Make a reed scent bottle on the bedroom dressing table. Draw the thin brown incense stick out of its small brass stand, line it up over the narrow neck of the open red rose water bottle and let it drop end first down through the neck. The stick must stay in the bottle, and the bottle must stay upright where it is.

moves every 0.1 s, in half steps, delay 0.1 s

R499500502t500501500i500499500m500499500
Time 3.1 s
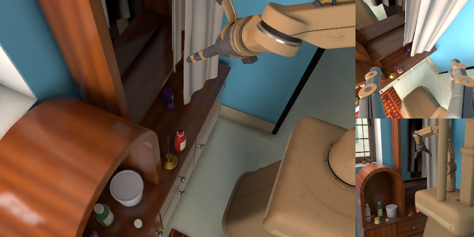C558 R519606364478573565585482549106t500437622i510562623m490562623e584557320

Rt500499498i500496500m500496500
Rt500500499i500484504m500484504
Rt500502500i500478505m500478505
Rt500505501i500478503m500478503
Rt500505501i500482501m500478501
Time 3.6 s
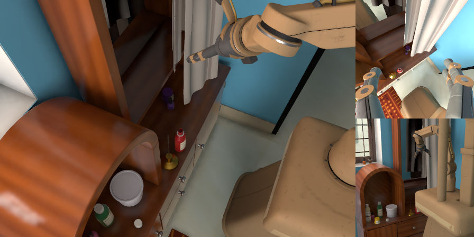C558 R519606364478573565585482549098t500437621i510550626m490550626e584557320

Rt500505501i500487500m500478500
Rt500506501i500490499m500479498
Rt500507500i500492498m500479496
Rt500509500i500494498m500480495
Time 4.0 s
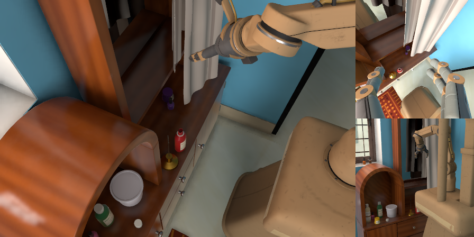C558 R519606364478573565585482549069t500444623i510531627m490523627e584557320

Rt500510499i500494497m500481492
Rt500508499i500495497m500481491
Rm500484491
Rm500488491
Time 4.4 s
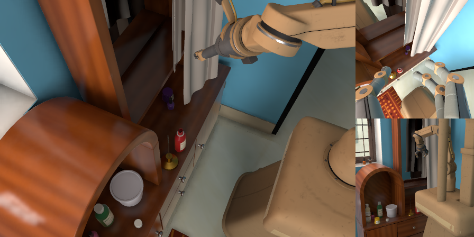C558 R519606364478573565585482549042t500455622i510522624m490500619e584557320

Rt500501500m500492492
Rm500495493
R501502504m500496493
Rm500497494
